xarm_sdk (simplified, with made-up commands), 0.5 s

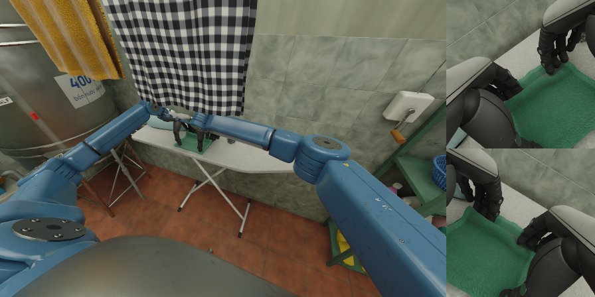R 739 395 906, 2 18 -98, 100 6 3, 98, tips 22 6 176, 30 123 178, 6 128 177, -18 124 173, -39 127 155. L 747 517 905, -2 -18 -98, -98 22 -2, 102, tips 21 -2 177, 30 -125 178, 6 -125 178, -18 -126 173, -38 -126 155. Camera 137 37 1460, 70 28 -66, 37 -93 0
right.set_servo_cartesian([739.2, 394.7, 905.8, 178.4, -10.2, 93.9])
right.set_gripper_position(612)
right.move_thumb(21.5, 6.1, 176.1)
right.move_index(29.9, 123.1, 178.2)
right.move_middle(5.8, 128.0, 177.2)
right.move_ring(-17.8, 123.9, 172.8)
right.move_little(-38.9, 126.9, 154.8)
left.set_servo_cartesian([747.4, 517.4, 904.6, -179.0, -10.4, -102.6])
left.set_gripper_position(637)
left.move_thumb(21.4, -1.8, 176.8)
left.move_index(29.7, -125.4, 178.1)
left.move_middle(5.7, -125.0, 177.9)
left.move_ring(-18.0, -126.5, 172.7)
left.move_little(-38.2, -126.3, 155.0)

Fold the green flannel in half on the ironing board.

right.set_servo_cartesian([739.1, 395.3, 906.1, 179.0, -10.3, 93.8])
right.set_gripper_position(575)
right.move_thumb(21.2, 12.3, 176.8)
right.move_index(29.9, 121.4, 178.2)
right.move_middle(5.8, 125.9, 178.0)
right.move_ring(-17.8, 120.6, 172.8)
right.move_little(-38.9, 123.1, 154.8)
left.set_servo_cartesian([747.1, 517.4, 904.4, -179.2, -10.3, -102.6])
left.set_gripper_position(609)
left.move_thumb(21.4, -6.9, 177.0)
left.move_index(29.7, -123.3, 178.1)
left.move_middle(5.7, -123.9, 177.9)
left.move_ring(-18.0, -119.8, 172.7)
left.move_little(-38.6, -122.4, 155.4)
